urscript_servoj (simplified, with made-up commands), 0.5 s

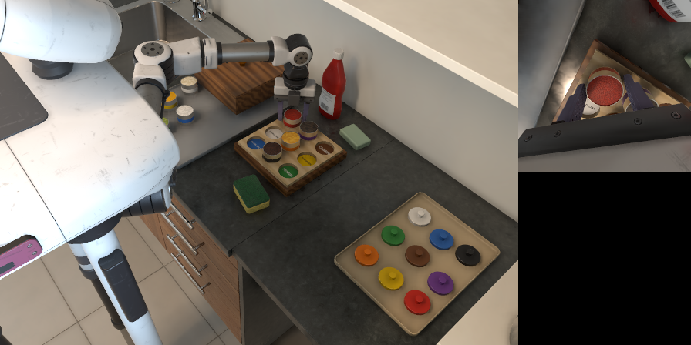R joints -60 94 94 90 86 87 105, 778 147 56, 0 0 -100, 71 -71 0, 59. Torso joints 637. Base. Camera 52 -574 951, 43 51 -75, 77 -63 1
servoj([-1.0523, 1.6368, 1.6321, 1.5730, 1.5000, 1.5100, 1.8404])
rq_move(119)
set_torso([0.637])
set_base([0.000, 0.000, 0.0000])

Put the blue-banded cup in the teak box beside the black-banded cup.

servoj([-1.0532, 1.6427, 1.6258, 1.5734, 1.4938, 1.5158, 1.8407])
rq_move(96)
